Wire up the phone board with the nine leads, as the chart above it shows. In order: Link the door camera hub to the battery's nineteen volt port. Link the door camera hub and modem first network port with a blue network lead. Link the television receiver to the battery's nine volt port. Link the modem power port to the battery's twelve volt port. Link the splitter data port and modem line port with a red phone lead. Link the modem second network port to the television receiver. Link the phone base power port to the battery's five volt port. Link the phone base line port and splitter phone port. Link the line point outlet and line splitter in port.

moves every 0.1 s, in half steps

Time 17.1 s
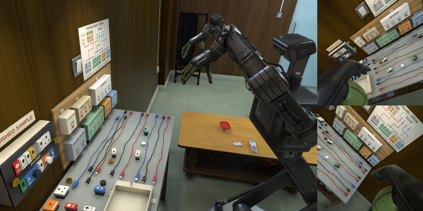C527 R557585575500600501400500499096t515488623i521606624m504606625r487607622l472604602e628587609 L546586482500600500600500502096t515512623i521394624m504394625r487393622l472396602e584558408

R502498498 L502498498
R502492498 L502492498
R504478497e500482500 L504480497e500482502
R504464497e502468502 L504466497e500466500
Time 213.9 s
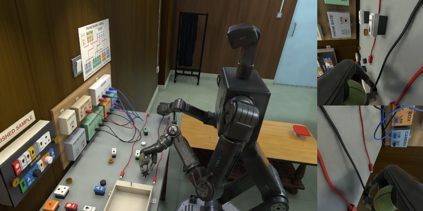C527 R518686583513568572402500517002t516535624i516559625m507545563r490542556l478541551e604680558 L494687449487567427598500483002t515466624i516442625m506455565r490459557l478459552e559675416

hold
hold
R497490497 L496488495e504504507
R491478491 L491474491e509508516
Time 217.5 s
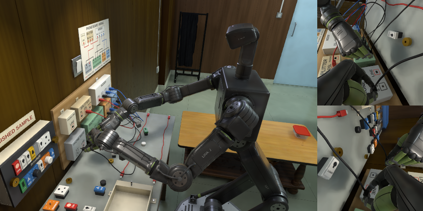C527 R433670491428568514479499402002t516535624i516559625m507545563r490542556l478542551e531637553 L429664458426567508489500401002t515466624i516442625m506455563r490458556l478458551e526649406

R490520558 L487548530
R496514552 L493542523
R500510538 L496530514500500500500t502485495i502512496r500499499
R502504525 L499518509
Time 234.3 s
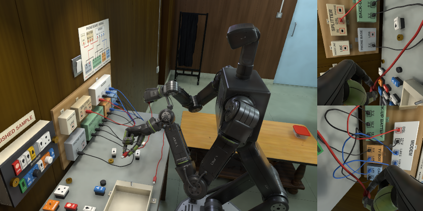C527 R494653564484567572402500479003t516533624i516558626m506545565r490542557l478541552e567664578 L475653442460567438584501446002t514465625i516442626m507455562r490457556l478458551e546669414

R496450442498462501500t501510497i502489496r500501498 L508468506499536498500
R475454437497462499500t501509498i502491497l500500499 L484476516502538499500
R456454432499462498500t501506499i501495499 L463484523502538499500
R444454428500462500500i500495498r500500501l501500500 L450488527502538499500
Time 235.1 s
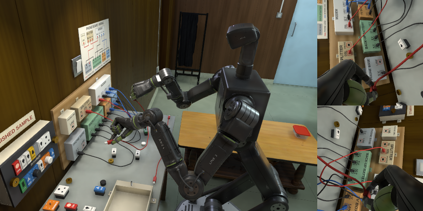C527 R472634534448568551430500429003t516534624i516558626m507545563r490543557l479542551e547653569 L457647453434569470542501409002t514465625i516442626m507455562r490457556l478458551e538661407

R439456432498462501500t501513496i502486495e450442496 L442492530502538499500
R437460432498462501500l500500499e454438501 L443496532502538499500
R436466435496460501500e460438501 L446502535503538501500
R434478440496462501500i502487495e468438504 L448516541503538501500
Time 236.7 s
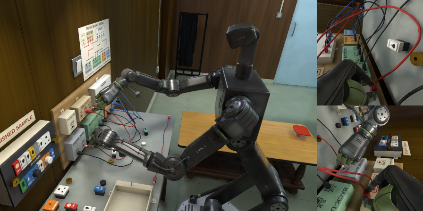C527 R431636507428569511483498402003t516533624i516558626m507545564r490543557l478542551e529629559 L428677479430570514484503401002t514465625i516442626m507455562r490457556l478458551e523653422

Rl501499501
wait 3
R504498505 L503496503
hold
L503496503
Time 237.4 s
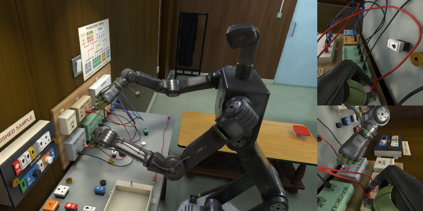C527 R431636508428569511483498402003t516533624i516558626m507544564r490543557l478541552e529629559 L428677479430570514484503401002t514465625i516442626m507455562r490457556l478458551e523653422

hold
hold
R499496503499500498500 L499498503499500503500
R492494503500500494500 L493498504
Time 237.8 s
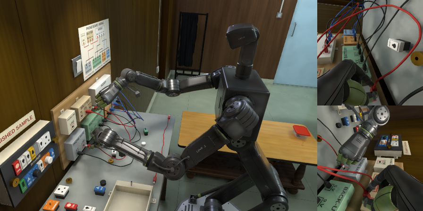C527 R431636508429570511483498402003t516533624i516558626m507544564r490543557l478541552e529628559 L427677479429569513484502401002t514465625i516442626m507455562r490457556l478458551e523653422

R488492502499500492500 L491496505
R490494501497500492500 L491496503501500502500
R492494503 L492496503
R494496502 L494498502
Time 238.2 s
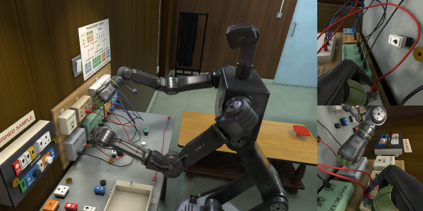C527 R428636508432573511483498402003t516533624i516558626m507544565r490543557l478541552e527624556 L425677480429569514483503401002t514465625i516442626m507455562r490457556l478458551e522652424

R494496502 L494496502
R495496504 L494496502
hold
Rt500506498i501494498r500500501
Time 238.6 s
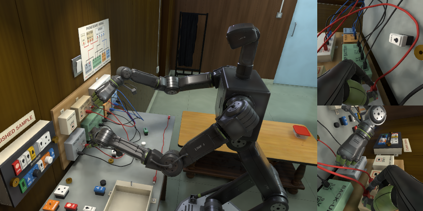C527 R427635508432573510483498402003t516533624i516558626m507544565r490543557l478541552e526623555 L424677480429569514483502401002t515465625i516442626m507455562r490457556l478458551e521651425

R501500502
Rt500508498i501492497r501500500l500501500
Rt500512497i501489496r500500499 Lt502480493i504520492m500500501
R501500502501500502500t502520492i503480491 Lt504469487i506529486r500501501l500500501
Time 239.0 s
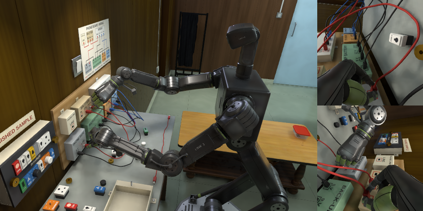C527 R427635508432573510483498402002t516534624i516558625m507544565r490543557l478542552e526623555 L424677480429569514483502401001t516465625i519442626m506455563r490457556l478458551e521651425

R501500502499500504500t503530486i505471485 Lt504464483i506534481
R501500504499500504500t503532484i506469483m500500499 L499498503t503464482i504535480
R499500504501500504500t503532485i506468483r500500499l501500499 L496498501r500499499l501500499
R493500504t502529487i505471485m500501498 L492498501m500500499
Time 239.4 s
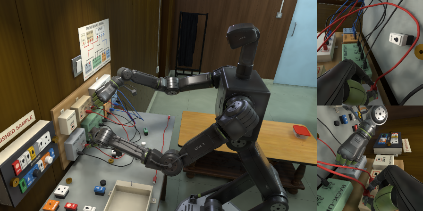C527 R427636508430571511483498402001t516535624i516557625m507544564r490543557l478542551e527624555 L424677480429569514483502401000t516464625i516442626m507455563r490457556l478458551e521650425

R489500506501498502500t503532485i506468483r500501499 L488498502
R488500508 L486498503500502500500
R489502510500496500500 L485498501
R487504511 L482498502501502502500
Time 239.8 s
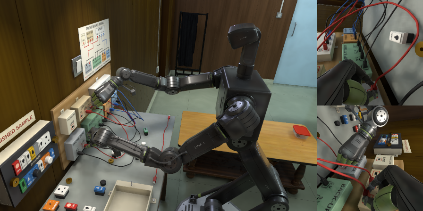C527 R426636509430571509485498401001t517535624i516558625m507545563r490543556l478542551e526623554 L423677480430570515482503402000t516464625i517442626m507455562r490457556l478458551e519649426

R482504510500498500500 L479500501501502502500
R480506511500498500500 L477500501499502503500
R479506513500498500500 L475500500499502503500
R483506512 L477500501
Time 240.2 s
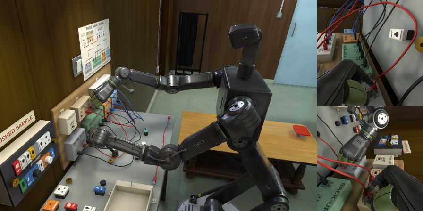C527 R424636509430571507487498401001t517536624i517558625m507545563r490543556l478542551e525621552 L421677480430569516480502402000t517464624i517442626m507455562r490457556l478458551e517646428

R485506511501500502500
R485508511
hold
R487506511
R494502506 L492500501
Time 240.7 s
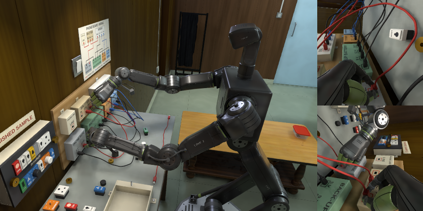C527 R424635509429570507488498401001t517536624i517558625m507545563r490543556l478542551e525621553 L421677480430569517479502402000t517464624i517442626m507455562r490457556l478458551e517646428

R499500503t500524490i504474488 L499498503t501473488i504528487
R501498502t500508497i501491497 L499498503t500490497i501510497
Rt500499500i500501500 Lt501501500i500499500
Rt500497500i499503500 Lt501502500i500497500
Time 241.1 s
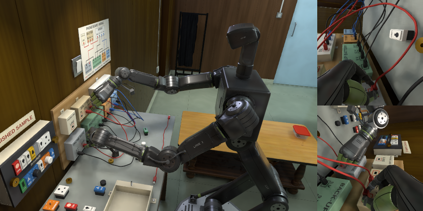C527 R425635509430571507487498401002t517535624i517558626m507545563r490543556l478542551e526622554 L422677480430569516480502402002t517465625i517442626m507455562r490457556l478458551e518648427

Rt500495500i499505500 Lt500504500i499495500
Rt499488500i499511499m500498504r500498503l500500503 Lt499513499i499487499m500501505r500502503l500501503
Rt498491500i499511499m500499504r500499503l500499503 Lt498512499i499489499m500501504r500501503
Rt498494501i499507500m500499507r500498506l501498506 Lt498507499i499494499m500501508r500502506l501502506
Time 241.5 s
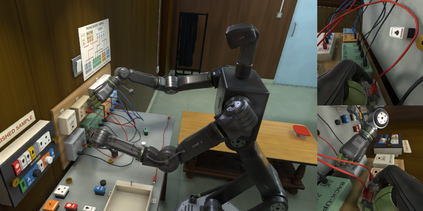C527 R424636509430571508487498401017t516525624i515569625m507544566r490542558l478541553e526622554 L421677481429569516480502402018t517476624i516430625m507456566r490458558l478459553e518648427

Ri500501500m500500506r500499503l500499503 Lm500501507r500501503l500501503
Rm500500506l500500503 Lt499499500m500500506
Ri500499500m500500502r500500502l500500502 Lm500500502r500500502l500500502
Rm500500502 Lm500499502
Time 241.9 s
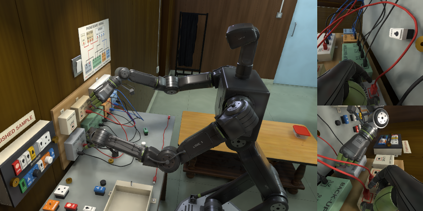C527 R424636509429570508487498401019t515523625i515571625m507544572r490541562l478540557e526622554 L421677480429569516480502402019t515477624i515429625m507457573r490459561l478460556e518648427

Rm500500502r500500502
Rr500500502l500500501 L504496501r500500502l500500502
Lr500500502
Rr500500502
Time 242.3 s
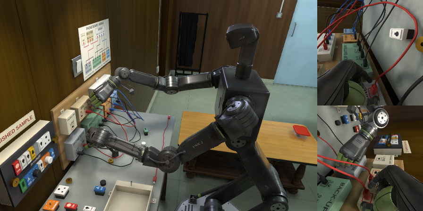C527 R424636509429570508487498401019t515523625i515571625m507544574r490541565l478540559e526622554 L421677480429569516480502402019t515477624i515429625m507456574r490459565l478461559e519648427

R507496502r500499501l501499501 L504496501r500501501l501500501
R511492501 L508492499r500501501
R521484499 L518486498
R532478500500502500500 L529480499
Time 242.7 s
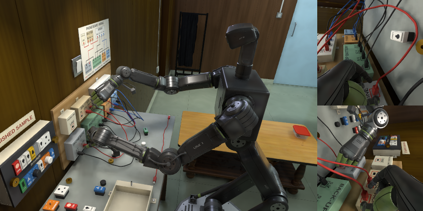C527 R427633509429570508487498401019t515523625i515571625m507544574r490540566l479539560e526623555 L423675480429569516480502402019t515477624i515429625m507456574r490460566l479461560e519649425

R547478503500508500500 L543474496500496500500
R560480509500514500500 L552470493500490500500
R572490520500520500500 L563472494500484500500e539538472
R578498531502528499500 L570476494500478500500
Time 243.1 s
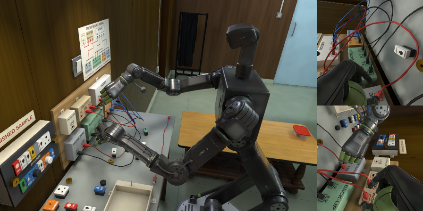C527 R438631511430570514478498403019t515523625i515571625m507544574r490540566l479539560e530629564 L433670478428569511487502401019t515477624i515429625m507456574r490460566l479461560e526655418

R582506536502534499500 L574480494500472500500
R585508539500538500500 L574482494498468501500
R583512540500538500500 L571488493497466499500t500494499i500506499m500500499r500500499l500500499
R582512542502538499500 L566492490500464500500t500499500i500501500m499500500r500500501l500501500e549538513
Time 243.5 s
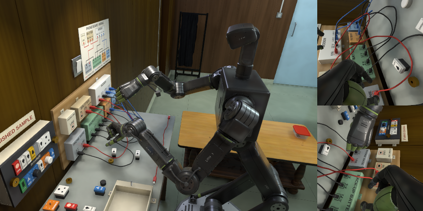C527 R458633521437570534450498413019t515523625i515571625m507544574r490540566l479539560e538638572 L450667475428569491513501401016t515474624i515432625m507456574r490460565l479461559e537664415

R582516542501538497500 L561500488500464500500t501493499i501507499m500500499r500500499l500500499
R580520545501538497500t500502500 L559506487500464500500t500503501i500498501m500500501r500500501l500500501
R574530551504538499500t500501500i500499500 L556508485500464500500t500497500i500504500m500501500r500500499l500500499
R570538557504536499500t500502500 L556510484498464501500t499503501i499498501m500500501r500500501l500500501
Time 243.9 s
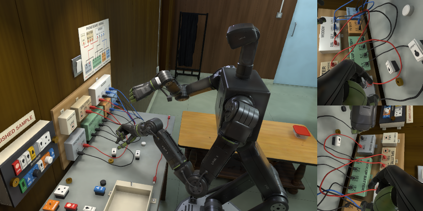C527 R475639531449570551429499430018t515524625i515570625m507544574r490540566l479539560e544645577 L462668471433569473539502408013t515473624i515433625m506457574r490460566l479461559e548672419

R565548563502532499500t500500499 L553512482498466501500
R562554566502532499500t500502500 L553512482498466501500t500501500
R560558566502530499500t499500500i500499500 L553512482498464501500e535516516
R560558566501530497500 L551512483498464501500i500501500e527510506
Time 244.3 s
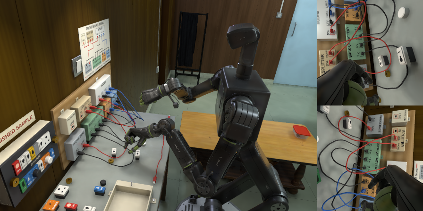C527 R487649544460569560416499446017t515525624i515570625m507544574r490540566l479539560e557652585 L473671467440568458559501419015t515474624i515432626m507456574r490460566l478461560e558677423

R561558568501530497500t500506499i500493499m500500499r500500499l500500499 L551512481497466499500l500500499e518506498
R560558566502530499500t500501500i500498500m499500500r500500501l500501500 L553512482497466499500i500503499e520506504
R560560566502530499500t501507499i501495499r500500499l500500499 L552512480498464501500i500501500e522508508
R558558567502532499500t500499500i500501500r500500501l500500501 L551512481500464500500i500501499e514504504
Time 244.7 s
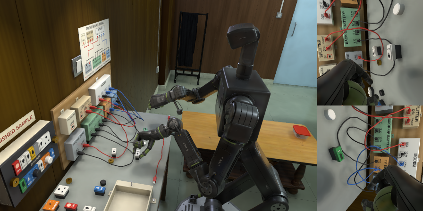C527 R500662559475569568406500465012t515528624i516566625m506544574r490540566l479539559e573657593 L484673463453567443578500437014t515474624i515433625m507456574r490460566l478461559e563678424

R558558567502532499500m500500501 L551514481500464500500t500496499i500505499m500500499r500500499e515504508
R559554564502530499500t500498501i499502501 L551514477498464501500t500501500i500501500m499500500
R563550561502532499500t500499501i499500501 L549518471497466499500t501495499i501506499m500500499
R563544555502534499500 L547520465497466499500t501488498i502511497m500500497r500500497l501500497
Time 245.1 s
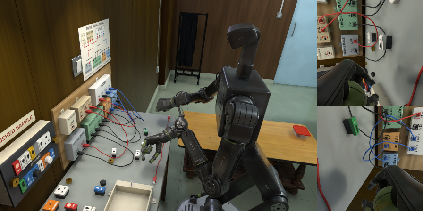C527 R516675575494569572400500491013t515527625i515567626m506543574r490540566l479539560e588657598 L497677457472567431592500462009t515471623i516438624m506456573r490460566l478461559e569679426

R559536546502532499500i500499500 L544526460500468500500t500501501i500497501m500500501r500500501l501500500
R554532537502532499500 L539530460500470500500r500500501
R544528525502526499500 L530530465498476501500m500500502l500500502
R533524516502520499500 L521528474498482501500i499497500
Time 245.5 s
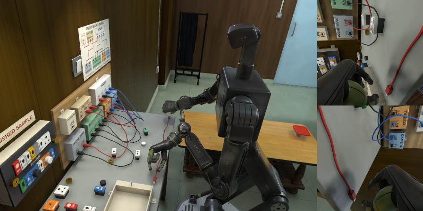C527 R527682583509568573401500512013t515527625i515566626m506543574r490540566l479539560e597658599 L505684449486566427598500481013t515473624i516434626m506456574r490460566l479461559e577680425

R520518510502512499500 L511522484499490498500
R509514503 L504516492
hold
L499502498500500500500
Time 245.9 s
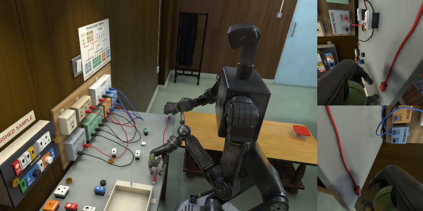C527 R529685584512568573401500516013t515527625i515566626m506543574r490540566l479539560e599658599 L506687448488566426599500484013t515473625i515434625m506456574r490460566l479461560e579680424

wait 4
R499500496 L499500496
R496500495
hold
L499500498
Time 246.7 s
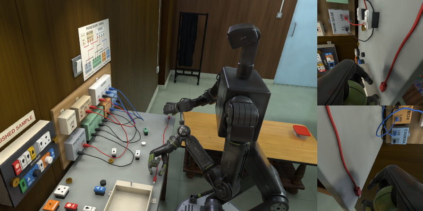C527 R528685583512568573401500515013t515527625i515566626m506543574r490540566l479539560e599659599 L506687447488566426599500484013t515473625i515434625m506456574r490460566l479461560e579680424

hold
hold
R500504500500502500500 L500506500
R497514503501504502500 L500516500501498502500
R495522504 L500524500
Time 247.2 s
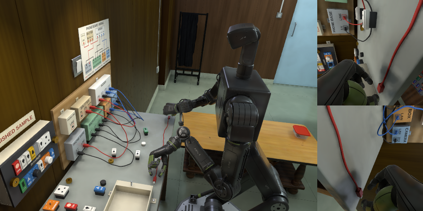C527 R528687584512568573401500517013t515527625i515566626m506543574r490540566l479539560e599659598 L506689447489566426599500485013t515473625i515434625m506456574r490460566l479461560e580680424

R499524503 L500524500
R500522500 L500522500
R499518498e498500501 L499518498
R499510498 L499510498
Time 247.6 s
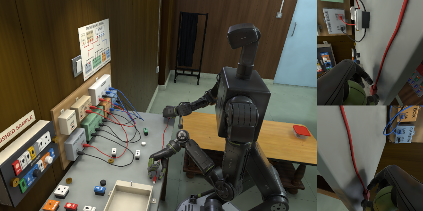C527 R528692584512568573401500517013t515527625i515566626m506543574r490540566l479539560e600660598 L506693448488566426599501485013t515473625i515434625m506456574r490460566l479461560e581680423

hold
hold
Rt500506500i500496500 Lt500495500i500503500
Rt500507500i500494500 Lt500494500i500504500
Rt500507500i500494500 Lt500494500i500505500
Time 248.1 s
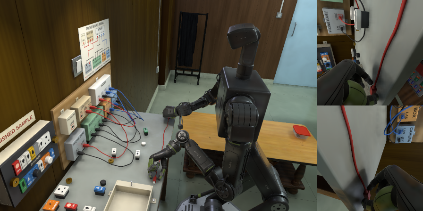C527 R528692584512568573401500517009t515530625i515565626m506543574r490540566l479539560e600659598 L506694448488566426599500485011t515471625i515435625m506456574r490460566l479461560e582681423

Rt500507500i501494500 Lt500495500i500505500
Rt500506500i501494500 Lt500495500i501505500
Rt500505498i501494498m500500499r500500499l500500499 Lt500495500i501505500
Rt501510496i501489496m500500497r500500497l500500498 Lt500497499i500503499
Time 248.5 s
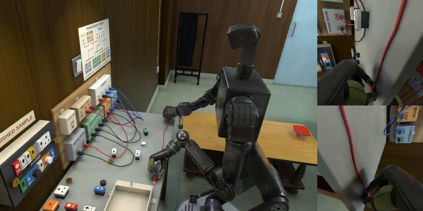C527 R528692584512568573401500517002t515535626i516560627m506543574r490540566l478539560e600659598 L506694448488566426599501485003t515466625i516440626m506456574r490460566l479461560e582681423

Rt502516494i503485494l501500497 Lt501492497i501508497m500500498r500500498l500500499
Rt502516494m500500497r500500497 Lt501487495i502513495m500500497r500500497l501500497
Rt501516495i502485495m500500497r500500497l501501497 L501500497t501486495i502513495m500500497
Rm500500497r500500497 Lt501485495i502514495m500500497r500500497l501499497
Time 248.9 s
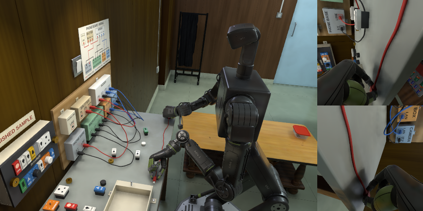C527 R528692584512568573401500517001t515536625i517559626m506544571r490540563l479539557e600659598 L506694448488566426599500485001t515465624i516441625m506456572r490460563l479461557e582681423

R499492498t502516495m500500497r500500497l501500498 L500494500m500500497r500500497l501500497
R499484498m500500497r500500497l500500498 L500484500m500500497r500500497
R499472496 L501472502t502486495m500500497r500500497l500500498e487500504
R500464494m500500497r500501497l500500498 L501466504e483500506
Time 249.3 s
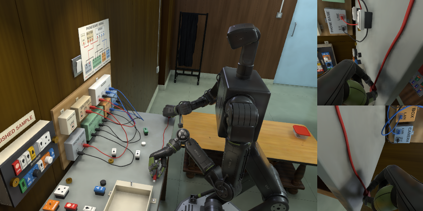C527 R527689584512568573401500517001t515536625i516559626m506544567r490540559l479540554e599659598 L506691448488566426599501485001t515465624i516441625m507456568r491460560l479461554e580681424

R501472496 L501474502m500500497r500499497l500500498
Rm500500497l500501498
Lm500500497l500499498
R499498498m500501498r499501499
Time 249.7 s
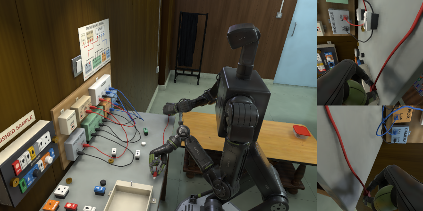C527 R528686584512568573401500517001t515536625i516559626m506544564r490541557l478541552e598659598 L506688448488566426599500485001t515465624i516441625m507456565r491459557l479460552e579681424

Lm500499498r499499499
R494492496 L494492496
R487486492r500502499l500501499 L487482492m500499499r499498499l500499499
R473474484 L475466487
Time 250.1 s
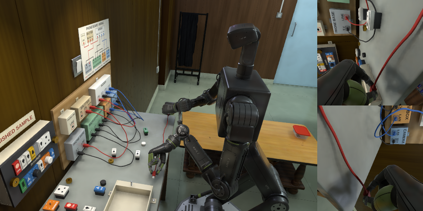C527 R526684582512568573401500517001t515536625i516559626m506545563r490542556l478541551e596659598 L504685447489566426599500485002t515465624i516441625m507455563r490458556l478459551e578681425

R462462475502498499500 L463454483500502500500
R451454461500492500500 L454448482500510500500
R447450450500484500500 L450444483500516500500
R449448437500478500500 L453448486500522500500
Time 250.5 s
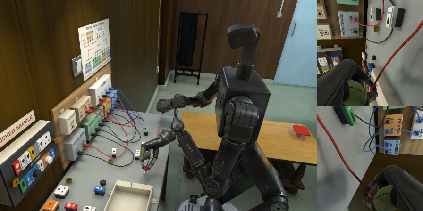C527 R515675574507567574400500509001t515536625i516559626m506545563r490543556l478542551e584662592 L494674444483567427597500477002t515465624i516441625m507455563r490457556l478458551e568679425

R453450427500472500500 L456454489501528502500
R453452421498468501500 L457458491501532502500
R454452420498468501500e437492468 L458460495500534500500
R453454421500466500500 L461462496500534500500
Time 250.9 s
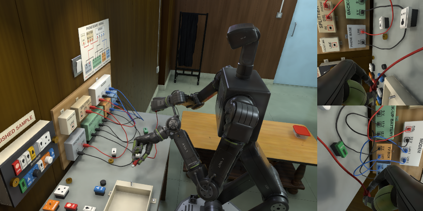C527 R504665557490568573401500487001t515536625i516559626m506545563r490543556l478542551e570662584 L483666443466567434589500455002t515465624i516441625m507455563r490457556l478458551e561676419

R451456422501466502500 L461462498500534500500
R451458422499466503500 L463464502500534500500
R451458423498466501500 L464464506501534502500
R450458426498466501500 L464464506501534502500
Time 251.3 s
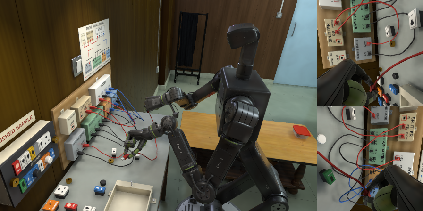C527 R491656540472568568408500462001t515536625i516559626m506545563r490543556l478542551e558659576 L474659444450567444575500434002t515465624i516441625m507455563r490457556l478458551e554672412

R447456425498466501500 L464466506500534500500
R447458425498466501500t504515495 L465466508502534499500
R448458427498466501500 L465466510502534499500
R448458427498466501500 L465464510500534500500
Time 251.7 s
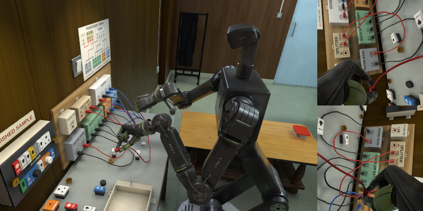C527 R479647523456568558420500440002t517536625i516559626m506545563r490543556l478542551e547654568 L465652446438567459556500417002t515465624i516441625m507455563r490457556l478458551e547667406

R448458427498466501500 L465464508500534500500
R448458427498466501500t501515494e459462472 L465464508502534499500
R449458429498466501500 L465466508502534499500
R449460429499466503500 L463466508501534502500
